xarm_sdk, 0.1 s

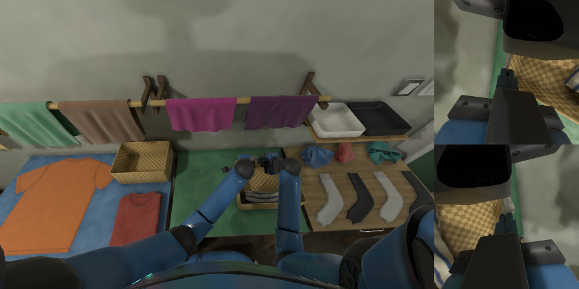R 554 -251 909, 63 21 -75, 77 -1 64, 5. L 555 -169 910, 63 -21 -75, -77 0 -64, 4. Base. Head -3 52. Camera 106 -4 1624, 62 -3 -78, -5 -100 0
right.set_servo_cartesian([554.5, -250.6, 908.7, 139.5, -9.6, 97.5])
right.set_gripper_position(45)
left.set_servo_cartesian([554.7, -168.6, 909.7, -139.3, -9.4, -97.7])
left.set_gripper_position(34)
base.move(0.0, 0.0, 0.0)
head.move(-3.0, 51.6)

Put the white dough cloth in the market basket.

right.set_servo_cartesian([549.3, -250.9, 904.5, 140.6, -9.3, 97.3])
right.set_gripper_position(58)
left.set_servo_cartesian([549.0, -168.9, 905.0, -140.5, -9.5, -97.7])
left.set_gripper_position(46)
base.move(0.1, 0.0, 0.0)
